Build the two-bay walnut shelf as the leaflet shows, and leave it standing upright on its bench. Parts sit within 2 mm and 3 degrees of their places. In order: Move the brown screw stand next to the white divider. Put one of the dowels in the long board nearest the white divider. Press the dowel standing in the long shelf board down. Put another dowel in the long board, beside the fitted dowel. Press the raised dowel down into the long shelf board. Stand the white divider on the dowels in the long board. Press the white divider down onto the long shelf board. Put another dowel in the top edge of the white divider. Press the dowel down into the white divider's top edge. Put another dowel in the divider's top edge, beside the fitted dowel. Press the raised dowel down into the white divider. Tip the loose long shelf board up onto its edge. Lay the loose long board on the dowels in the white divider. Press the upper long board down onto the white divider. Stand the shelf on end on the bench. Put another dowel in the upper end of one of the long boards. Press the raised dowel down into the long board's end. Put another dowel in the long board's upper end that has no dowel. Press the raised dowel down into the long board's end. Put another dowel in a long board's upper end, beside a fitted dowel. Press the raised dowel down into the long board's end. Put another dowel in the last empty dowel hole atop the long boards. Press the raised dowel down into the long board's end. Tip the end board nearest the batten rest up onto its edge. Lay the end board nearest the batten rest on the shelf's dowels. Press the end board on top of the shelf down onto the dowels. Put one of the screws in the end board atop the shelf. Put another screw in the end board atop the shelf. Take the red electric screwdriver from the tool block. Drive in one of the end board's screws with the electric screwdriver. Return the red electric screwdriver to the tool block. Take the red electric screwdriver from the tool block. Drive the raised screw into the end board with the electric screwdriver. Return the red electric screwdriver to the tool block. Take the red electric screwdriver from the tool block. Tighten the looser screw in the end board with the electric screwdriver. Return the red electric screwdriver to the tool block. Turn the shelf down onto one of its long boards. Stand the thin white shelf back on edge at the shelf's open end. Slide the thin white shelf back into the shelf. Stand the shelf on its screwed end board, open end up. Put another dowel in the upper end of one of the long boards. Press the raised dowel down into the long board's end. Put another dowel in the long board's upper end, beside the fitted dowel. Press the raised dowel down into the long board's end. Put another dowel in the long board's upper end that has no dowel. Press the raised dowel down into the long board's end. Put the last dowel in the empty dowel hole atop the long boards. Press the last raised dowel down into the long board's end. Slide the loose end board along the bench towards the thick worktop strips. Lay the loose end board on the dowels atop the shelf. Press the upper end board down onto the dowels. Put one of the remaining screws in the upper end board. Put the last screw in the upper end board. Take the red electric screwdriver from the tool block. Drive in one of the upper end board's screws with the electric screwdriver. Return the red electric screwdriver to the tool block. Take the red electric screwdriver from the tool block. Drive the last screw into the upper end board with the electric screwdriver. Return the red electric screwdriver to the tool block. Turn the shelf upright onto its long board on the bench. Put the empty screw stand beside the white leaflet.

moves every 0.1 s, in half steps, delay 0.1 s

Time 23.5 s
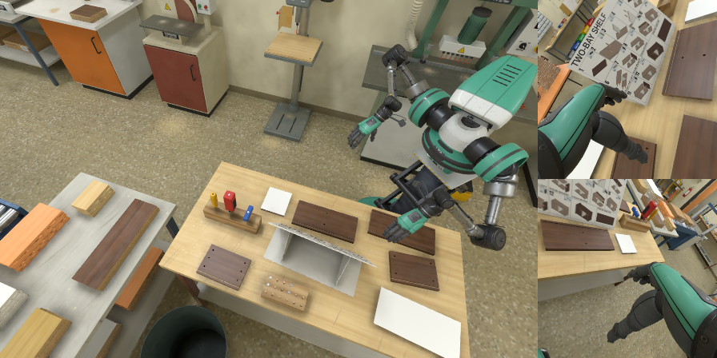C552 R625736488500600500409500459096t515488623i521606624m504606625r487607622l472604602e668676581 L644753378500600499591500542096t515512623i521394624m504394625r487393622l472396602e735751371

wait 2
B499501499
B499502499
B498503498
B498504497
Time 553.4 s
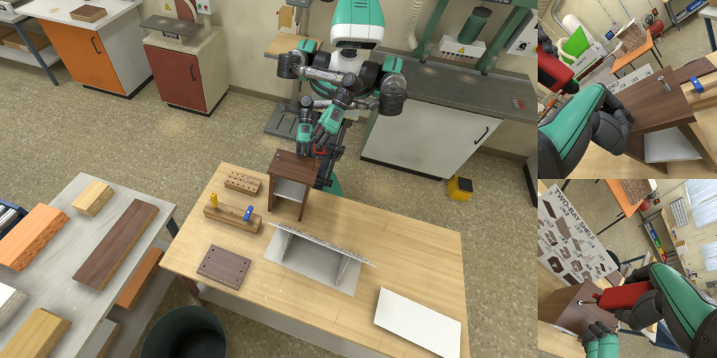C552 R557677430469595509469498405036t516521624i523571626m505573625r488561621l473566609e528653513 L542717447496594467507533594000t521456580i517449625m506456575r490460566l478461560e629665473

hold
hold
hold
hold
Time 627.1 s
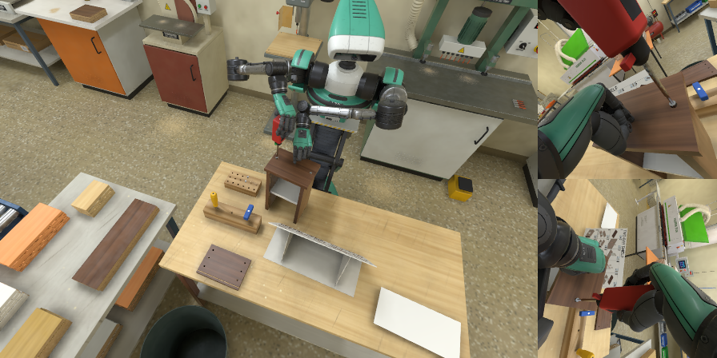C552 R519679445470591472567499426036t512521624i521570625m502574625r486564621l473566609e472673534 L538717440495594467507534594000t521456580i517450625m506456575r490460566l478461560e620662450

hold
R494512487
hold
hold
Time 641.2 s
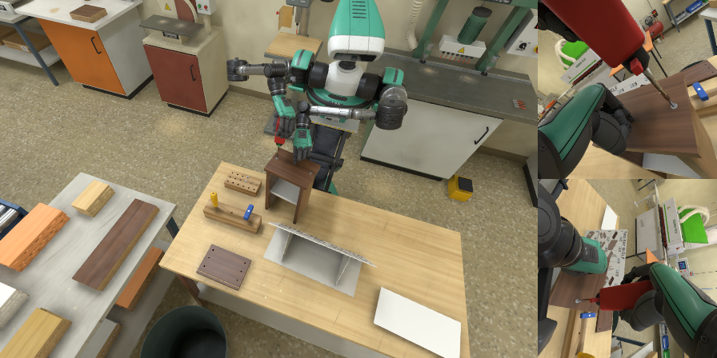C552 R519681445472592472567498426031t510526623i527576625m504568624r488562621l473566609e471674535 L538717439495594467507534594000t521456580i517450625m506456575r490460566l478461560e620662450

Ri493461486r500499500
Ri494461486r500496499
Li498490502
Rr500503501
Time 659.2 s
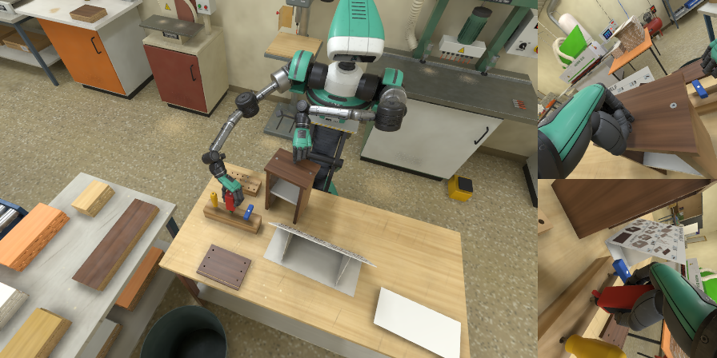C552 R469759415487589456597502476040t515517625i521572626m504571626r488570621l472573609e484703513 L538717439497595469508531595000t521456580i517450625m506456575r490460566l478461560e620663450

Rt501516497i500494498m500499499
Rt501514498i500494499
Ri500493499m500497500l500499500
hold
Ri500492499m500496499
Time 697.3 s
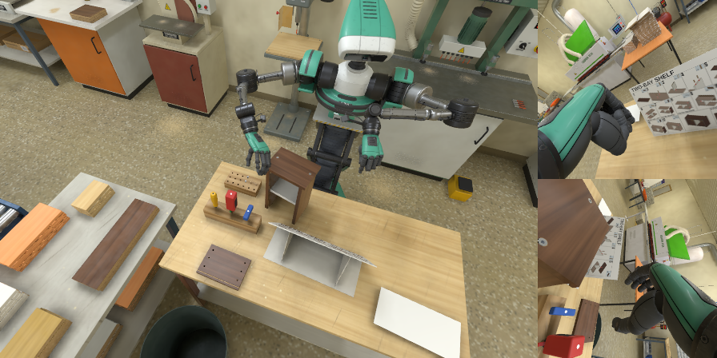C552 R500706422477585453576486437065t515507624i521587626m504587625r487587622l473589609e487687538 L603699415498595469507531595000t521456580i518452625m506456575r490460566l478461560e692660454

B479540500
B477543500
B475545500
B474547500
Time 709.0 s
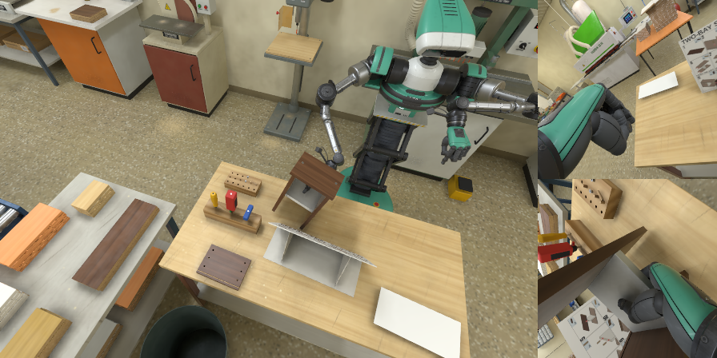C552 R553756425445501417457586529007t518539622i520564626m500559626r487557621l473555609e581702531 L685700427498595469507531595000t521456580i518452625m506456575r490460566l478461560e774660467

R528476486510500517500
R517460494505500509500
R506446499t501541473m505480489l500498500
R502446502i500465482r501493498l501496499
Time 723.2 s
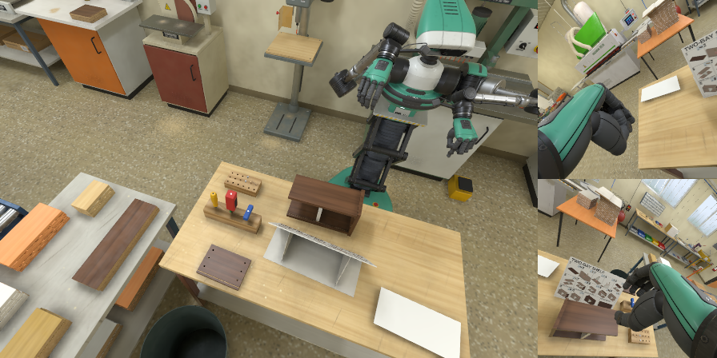C552 R596644444498597478444480419042t515518624i521575625m504575625r487576622l472578609e587673514 L683689427497595469507531595000t521456580i518452625m506456575r490460566l478461560e770656467

B525469499
B530463499
B533458499
B536454499
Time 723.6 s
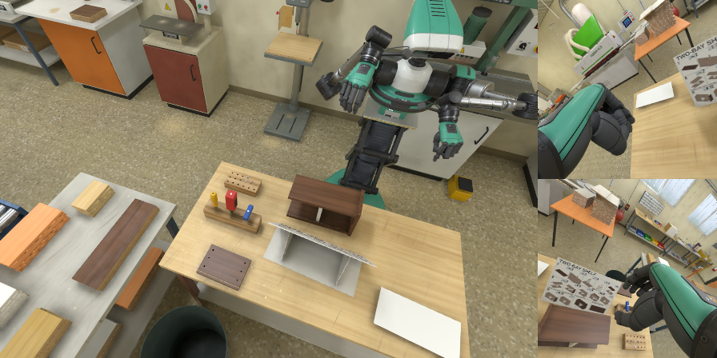C552 R576645437499598478444481419042t515518624i521575625m504575625r487576622l472578609e568673508 L663689420498595469508531595000t521456580i518452625m506456575r490460566l478461560e752656461

B538452500
B539451500
B539452499
B537454499
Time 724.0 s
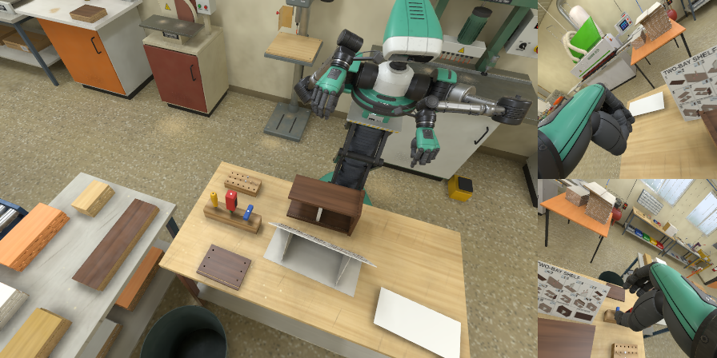C552 R551645429499598478444481420042t515518624i521575625m504575625r487576622l472578609e544673500 L638689412498595469508531595000t521456580i518452625m506456575r490460566l478461560e727656452

B534458499
B530463499
B525469500
B519476500
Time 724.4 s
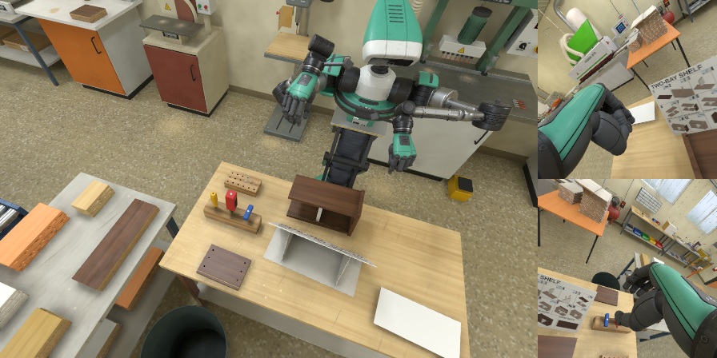C552 R530645421499598478444481420042t515518624i521575625m504575625r487576622l472578609e524673493 L618690404498595470508530595000t521456580i518452625m506456575r490460566l478461560e708656445

B512484500
B506492500
hold
hold
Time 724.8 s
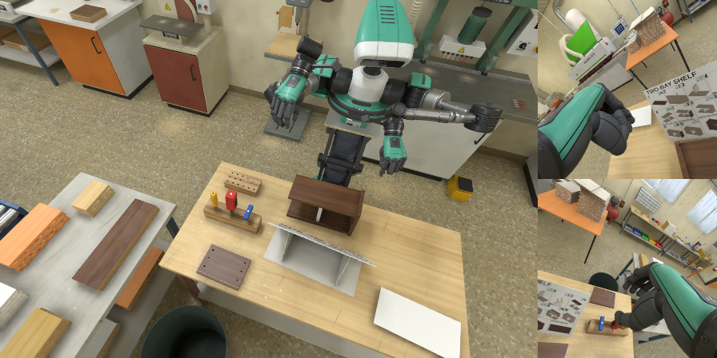C552 R525645420499598478444481420042t515518624i521575625m504575625r487576622l472578609e519673491 L613689403498595470508531595000t521456580i518452625m506456575r490460566l478461560e702656443

hold
hold
hold
hold
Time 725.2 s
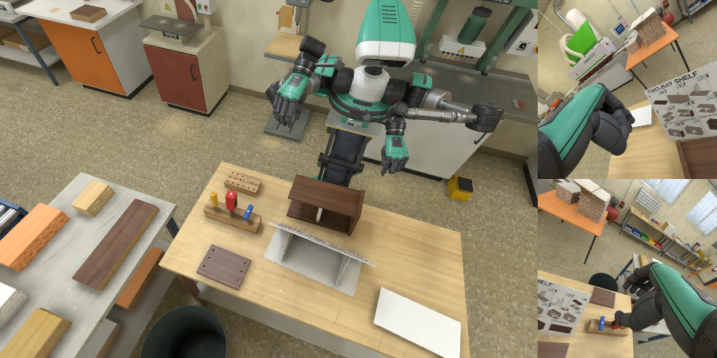C552 R526645420499598478444481420042t515518624i521575625m504575625r487576622l472578609e519673491 L613689403498595469508531595000t521456580i518452625m506456575r490460566l478461560e702656443

hold
hold
hold
R500504500 L500504500
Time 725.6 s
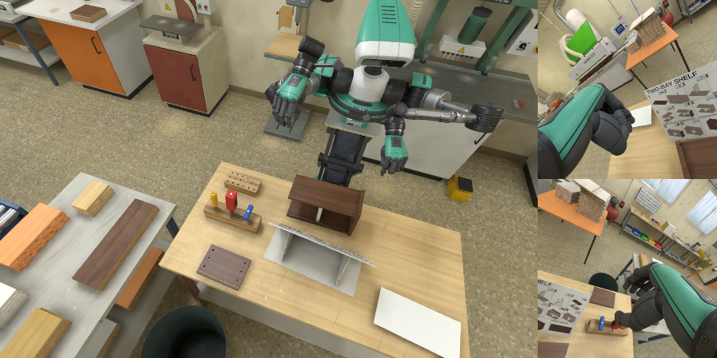C552 R526644420499598478444481420042t515518624i521575625m504575625r487576622l472578609e519673491 L614689403498595469508531595000t521456580i518452625m506456575r490460566l478461560e702656443

R498516498e501518496 L498516500e499526494
R498530498e499530494 L498528500e498548488
R498542498e494540497 L500542498e498560486
R500544498e488538502 L501546496e500554488
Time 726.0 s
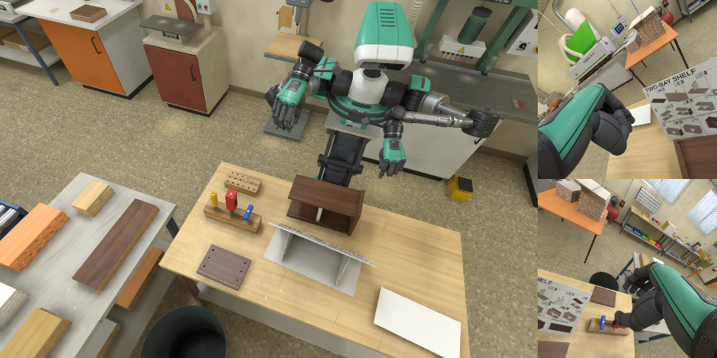C552 R526650420499598478444481420042t515518624i521575625m504575625r487576622l472578609e518679491 L613695403498595470508531595000t521456580i518452625m506456575r490460566l478461560e702664441

R500544498e488538502 L500546500e497552490
R500542500e490538499 L500542502e497554490
R498542502e490538499 L500542500e495556489
R500544500502500500500e490540499 L500542498502500500500e498558488
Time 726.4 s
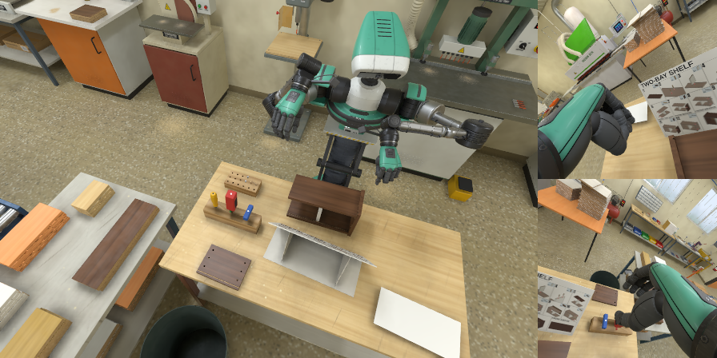C552 R526661420498598478444481420042t515518624i521575625m504575625r487576622l472578609e516688491 L613705403498595470508531595000t521456580i518452625m506456575r490460566l478461560e702676439

R500544498e490536499 L500542500e498554488
R500536500e490532501 L500536500e497546490
R500534502e490530501 L500534500e497542492
R500534502500500498500e490530499 L500534500e497544490
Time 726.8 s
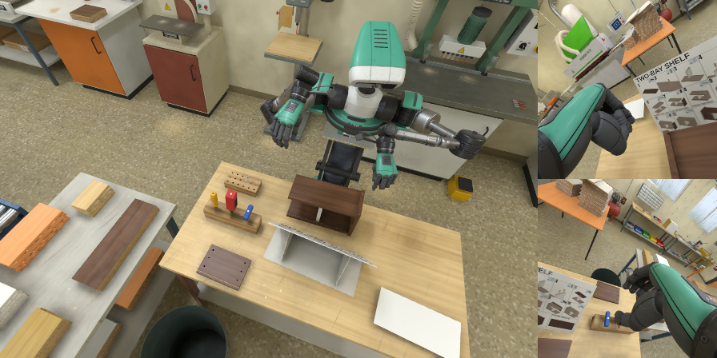C552 R526669419498598479444481419042t515518624i521575625m504575625r487576622l472578609e513695491 L613714403498596470508530595000t521456580i518452625m506456575r490460566l478461560e701686436

R500536500e490532499 L500536500e497548490
R500534498e490532499 L500536500e498544488
R500534500e488530500 L500534500e497542490
R500540500e486534500 L500538500e496548487
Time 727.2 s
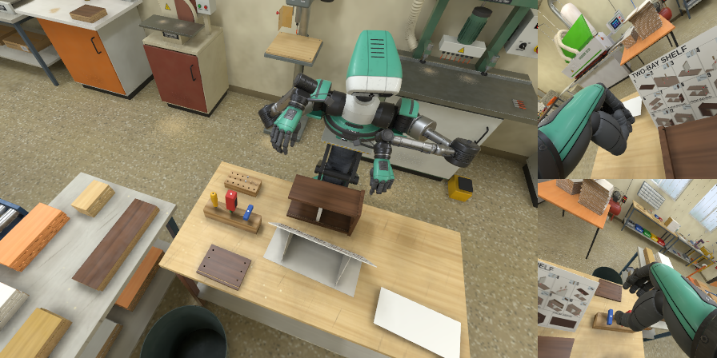C552 R526677419499598479444482419042t515518624i521575625m504575625r487576622l472578609e511702491 L613722403498595470508530595000t521456580i518452625m506456575r490460566l478461560e701696434

R500544502e486540500 L500544500e494558483
R500538502e488536500 L500540500e494552483
R502534502e488530500 L500534502e496546485
R502534502e488532498 L502534502e494550485
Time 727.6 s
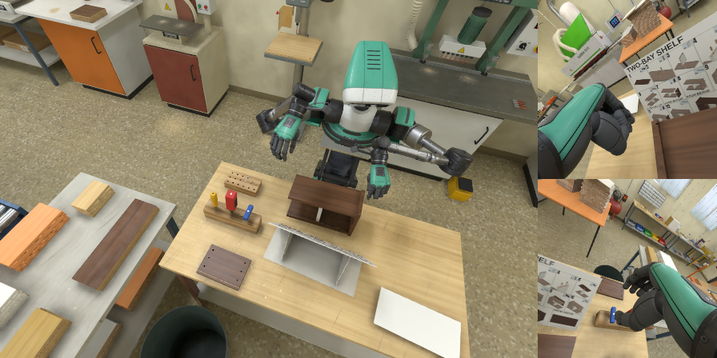C552 R526686419499598479444482419042t515518624i521575625m504575625r487576622l472578609e508710491 L613730403498595470508530595000t521456580i518452625m506456575r490460566l478461560e700707431

R501532504e490532497 L502532502e492554483
R502520502498500500500e493524495 L502522502498500500500e492544485
R501508504 Le493530489
R499500504 L501500504
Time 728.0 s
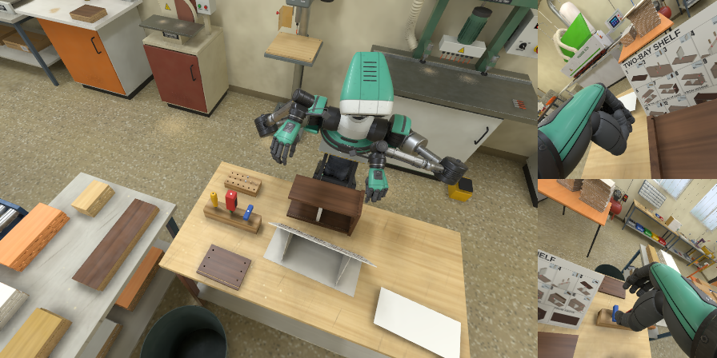C552 R526691420499598478443481420042t515518624i521575625m504575625r487576622l472578609e507715490 L614736403498595470508530595000t521456580i518452625m506456575r490460566l478461560e699717428

R501494504 L500494502
hold
L500504500
hold
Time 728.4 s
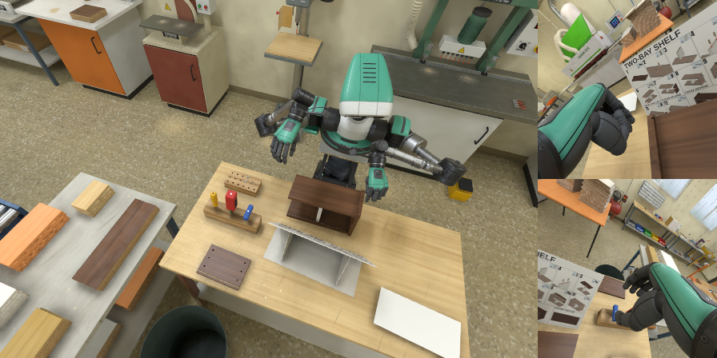C552 R526690421499597478444481420042t515518624i521575625m504575625r487576622l472578609e507714491 L614734403498595469508531595000t521456580i518452625m506456575r490460566l478461560e699717428

Lt500500502i499497501
Lt499502518i499485504m500499511
Lt497519538i501463504m499489532
Lt495542540i504456501m499461546
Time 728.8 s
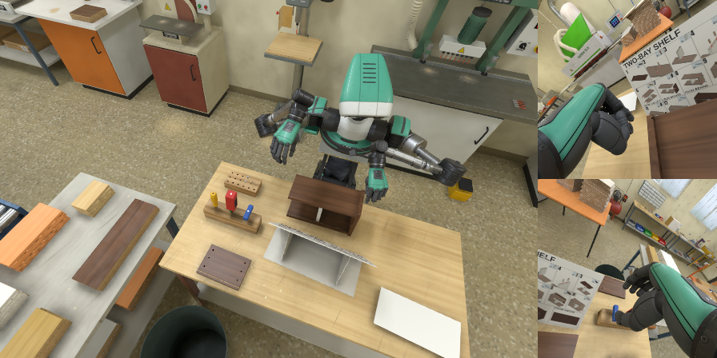C552 R526690420499598478444481420042t515518624i521575625m504575625r487576622l472578609e507714491 L614735403498595470508531595000t520458600i517437628m506456589r490460566l478461560e699717428

Lt495552524i505459497m501441537l501500500
Lt497539506i505475496m501449517
Lt499518498i504487496m501477502
Lt500506498i502494498m500491499
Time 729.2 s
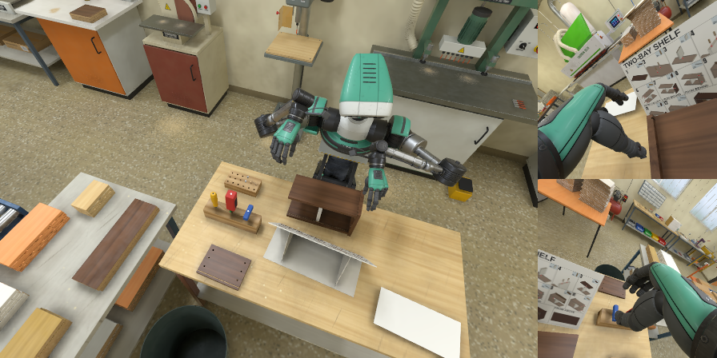C552 R526690420499598478444481420042t515518624i521575625m504575625r487576622l472578609e507715491 L613735403498595470508530595096t515510624i523397625m506397625r490460566l478461560e699717428

hold
Lt500502500
hold
hold
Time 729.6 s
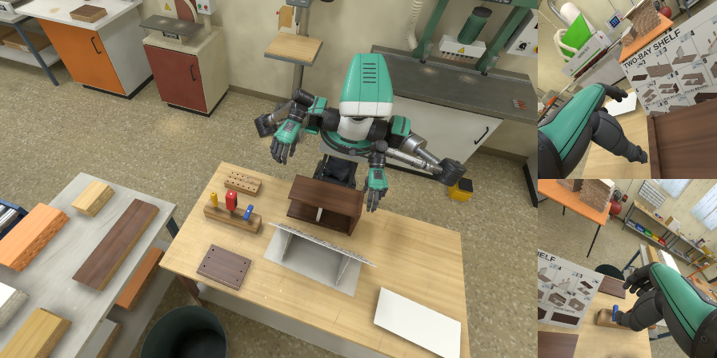C552 R526690420499598478444481420042t515518624i521575625m504575625r487576622l472578609e507715491 L614735403498595470508530595096t515512623i524394624m506394625r490460566l479461560e699717428

hold
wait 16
L503500496t500497501i500502501m500501500
L515500480496502501500t500489501i500510501m500507500
L530500458492506503500t500484501i500515501m500512500
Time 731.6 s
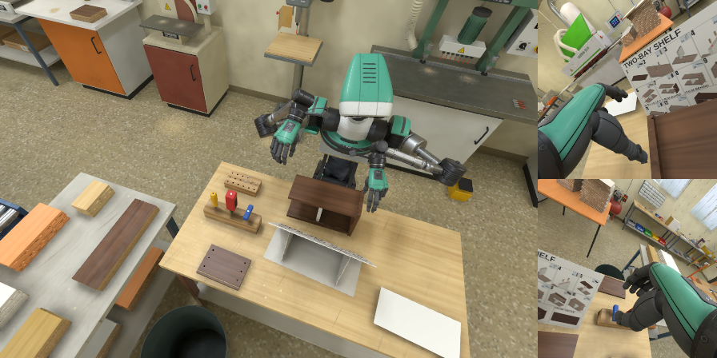C552 R526690420499598478444481420042t515518624i521575625m504575625r487576622l472578609e507715491 L614735401497595469508531595096t515508624i523398625m506396625r490460566l479461560e701717428

R502498500500500502500 L547500434490508503500t500487500i500512500m500513500
L557500419487510504500t500489500i500510500m500513500
L562500413485510504500t500488500i500512500m500512500
L562500411485510504500t500486500i500512500m500512500
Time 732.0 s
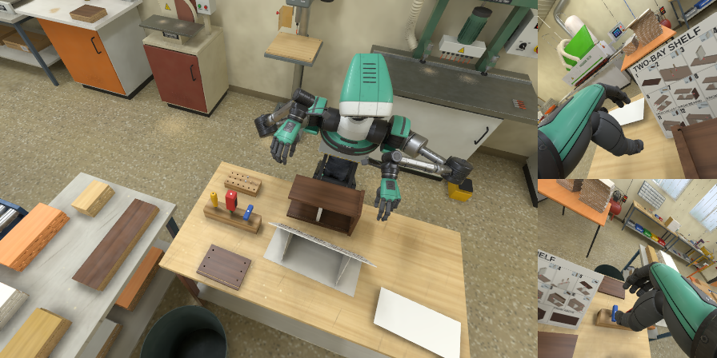C552 R526690420498597478444481420042t515518624i521575625m504575625r487576622l472578609e507714491 L626735385493592461514540591063t515491624i523415626m506413625r490460566l479461560e715723436

L562500411485510504500t500488500i500511500m500512500
L562500409485510506500t500490500i500512500m500512500
L562500409485510506500t500491500i500512500m500512500
L562500409483510506500t500491500i500506500m500511500
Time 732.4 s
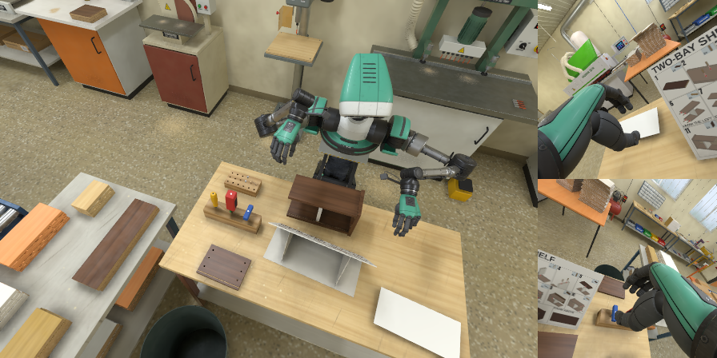C552 R526690420498597478444481420042t515518624i521575625m504575625r487576622l472578609e507714491 L639735366487587453519549585034t515478624i523430626m506428625r490460566l479461560e724727445

L562500409483510506500t500497500i500506500m500505500
L562502409485512506500t500497500m500504500
L562502409485512506500t500496499i500503499m500502499r500500499
L562506411485510504500t501482495i499509497m500509497r500500497l500499498
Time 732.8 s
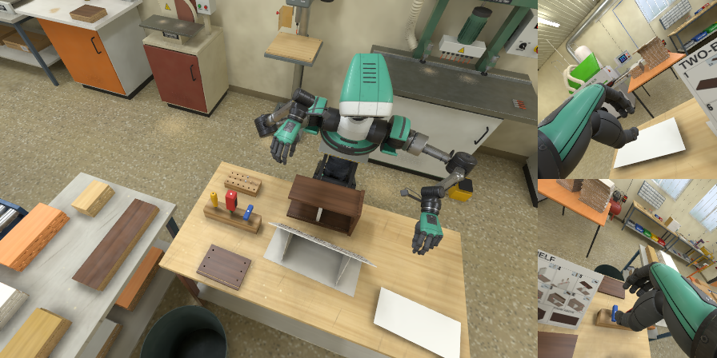C552 R526690420498597478444481420042t515518624i521575625m504575625r487576622l472578609e507714491 L652735346480581445524558578022t515472624i523436625m506435625r490460566l479461560e728729449

L560520413485508504500t500498500i500501500m500501500r500500499l501500500
L557534417485508506500t501490497i499506499m500505499r500500499l501500499e493504491
L550558426485508506500t499508503i501495502m500496502r500500502l500500501
L542576439487508504500t499506502i501496501
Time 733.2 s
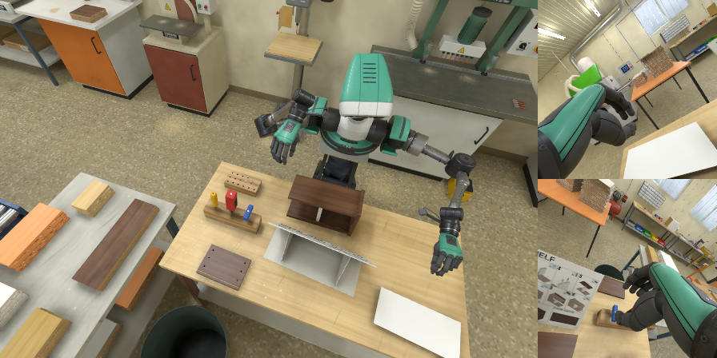C552 R526690420498597478444481420042t515518624i521575625m504575625r487576622l472578609e507714491 L664742329475575439527566570008t516463622i523440624m506439624r490460565l479461559e726730447

L530596456490508503500t499508502r500500501l500500501
L523600467492506503500
L517604476492504503500
L515604480494502503500
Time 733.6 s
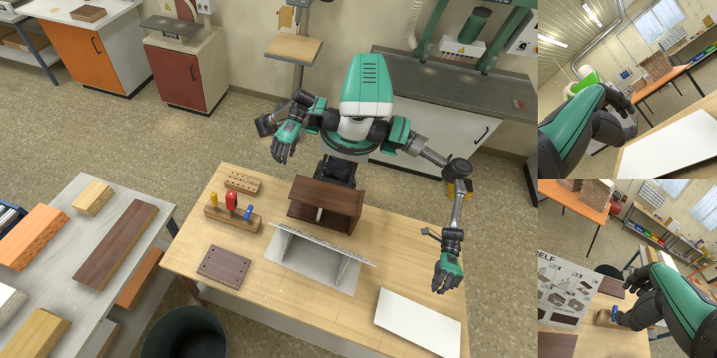C552 R526690420498597478444481420042t515518624i521575625m504575625r487576622l472578609e507714491 L668763321470570436530571564020t515470624i524436626m506436625r490460566l479461560e723738444

L514600486496502503500
L508582489496502501500
L505566495
L502552498498500500500
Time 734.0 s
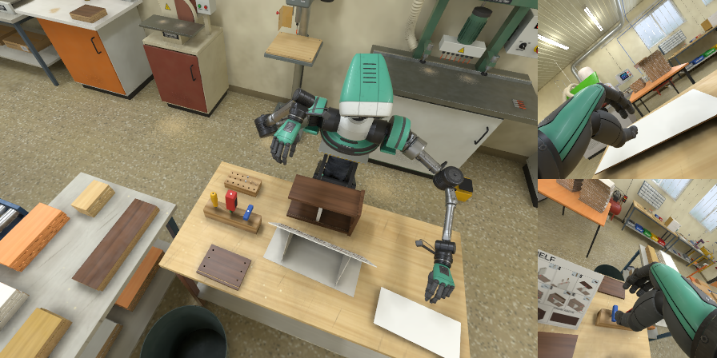C552 R526690420498598478444481420042t515518624i521575625m504575625r487576622l472578609e507714491 L670782319469569435530573562020t515471624i524435626m506436625r490460566l479461560e719748442

L502528500
L500510500
hold
hold
hold
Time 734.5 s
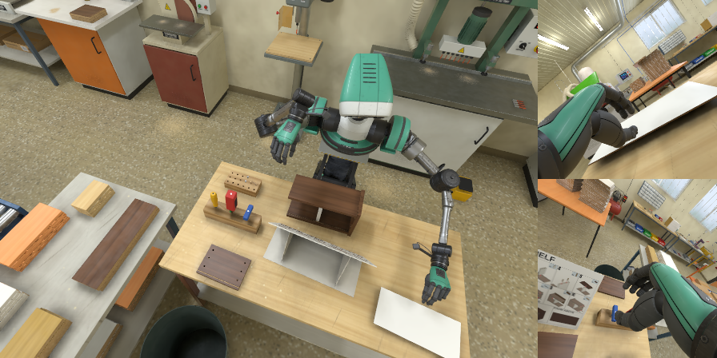C552 R526690420498598478444481420042t515518624i521575625m504575625r487576622l472578609e507714491 L670786318469568434530573561020t515471624i524435626m506436625r490460566l479461560e717750442

hold
L498498500
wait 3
L498510500
L498524498
L499532496500498502500
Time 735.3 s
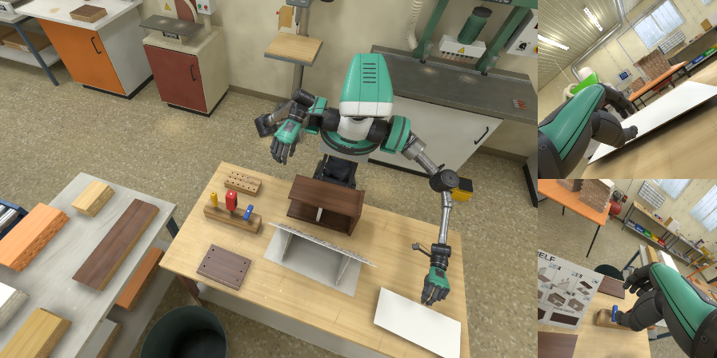C552 R526690420498597478444481420042t515518624i521575625m504575625r487576622l472578609e507714491 L670788318469568434530573561020t515471624i524435626m506436625r490460566l479461560e716751441

R500500500 L499530496
L499528496500498500500
L499524496
L500516498
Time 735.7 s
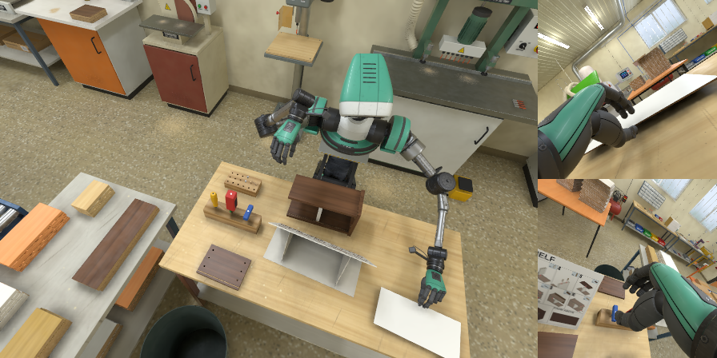C552 R526690420498598478444481420042t515518624i521575625m504575625r487576622l472578609e507715491 L670794317469568434529573562020t515471624i524435626m506436625r490460566l479461560e713755440

hold
L500500500
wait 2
L497500494
L494502487
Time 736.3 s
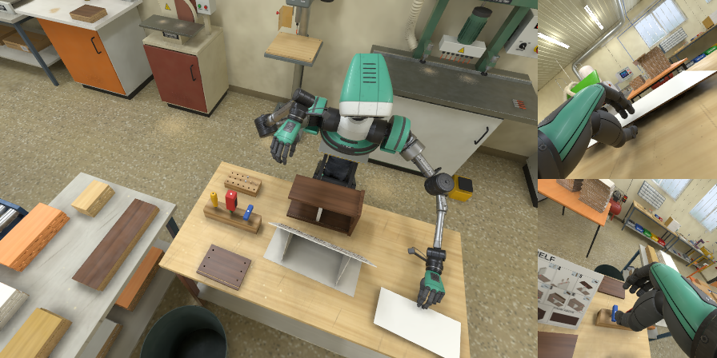C552 R526690420498598478444481420042t515518624i521575625m504575625r487576622l472578609e507715491 L670795317469568434529573562020t515470624i524435626m506436625r490460566l479461560e712755440

L492502485
L492502485
L494500483
L492502485t500502501
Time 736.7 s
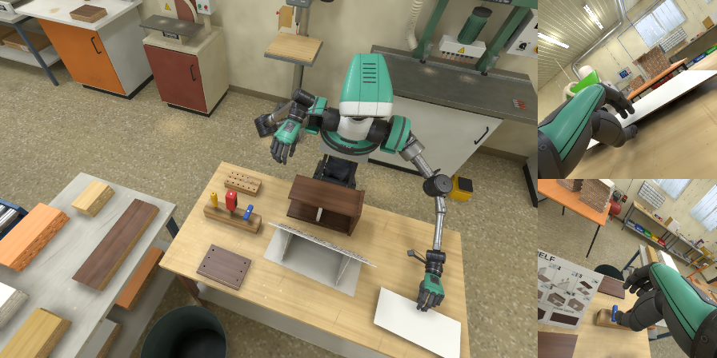C552 R526690420498597478444481420042t515518624i521575625m504575625r487576622l472578609e507715491 L668795314469568434529573562019t515469624i524435626m506436625r490460566l479461560e709755437

hold
Lt500503501
L500500498
hold
Lt500504501
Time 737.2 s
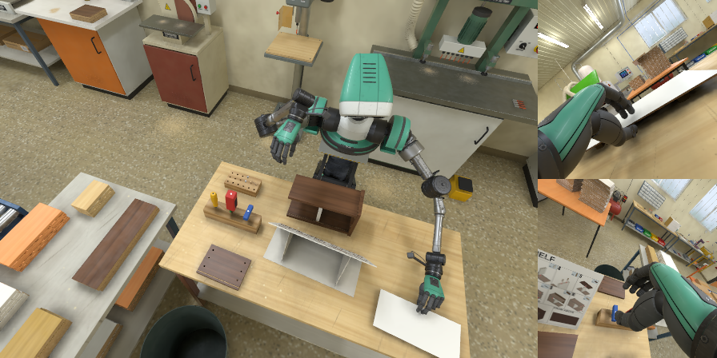C552 R526690420498597478444481420042t515518624i521575625m504575625r487576622l472578609e507715491 L667795312469568434529573562019t515469624i524435626m506436625r490460566l479461560e707754436

Lt500502500i500503500m500503500
Lt500501500i500506500m500505500
Lm500505500
Li500506500m500505500
Li500506500m500505500
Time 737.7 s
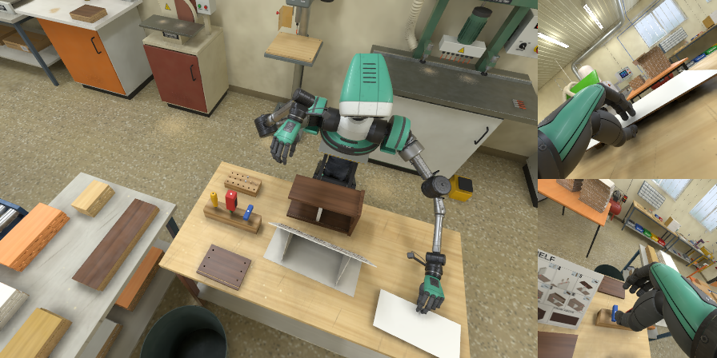C552 R526690420498597478444481420042t515518624i521575625m504575625r487576622l472578609e507715491 L667795312469568434529573562013t515469624i524442626m506441625r490460566l479461560e707754436

Li500506500m500505500
Li500506499m500505499
Lt500499500i499502499m500501499
Lt500493498i499503498m500502498r500500499l500500499
Lt501490497m500503498r500500497l501500497
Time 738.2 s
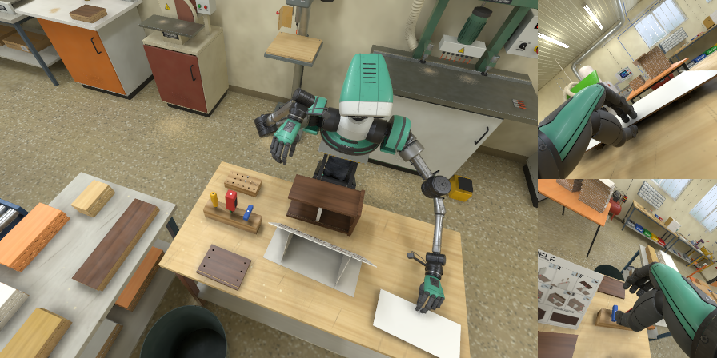C552 R526690420498597478444481420042t515518624i521575625m504575625r487576622l472578609e507715491 L667795312469568434529573562009t515469624i524446625m506444625r490460566l479461560e707754436

Lt501491498i499503499
Li499504499m500505498r500500497l501499497
Lr500500497l501500497
hold
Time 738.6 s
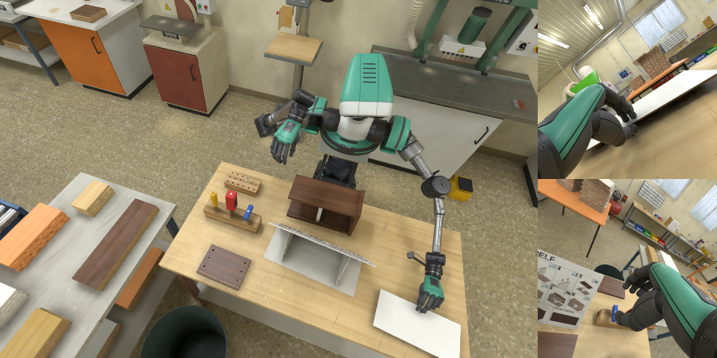C552 R526690420498597478444481420042t515518624i521575625m504575625r487576622l472578609e507715491 L667795312469568434529573562008t515468624i524447625m506444625r490460562l479460556e707755436

Li499503499r500500497l500500498
L500500500
L500490500494500503500r500499497l500500498
L498478498487500506500
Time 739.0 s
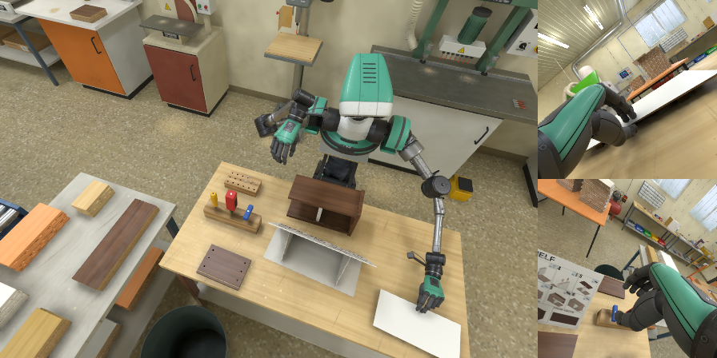C552 R526690420498597478444481420042t515518624i521575625m504575625r487576622l472578609e507715491 L667794312468566432528575560007t515468624i524447625m506445625r490460559l479460554e707755436

L498472498483500508500t500491498i499504499r500499498l500499498
L499468496481500510500
L499470494481498510500
L499472494481498510500i499505498m500503500r499499499l500499499
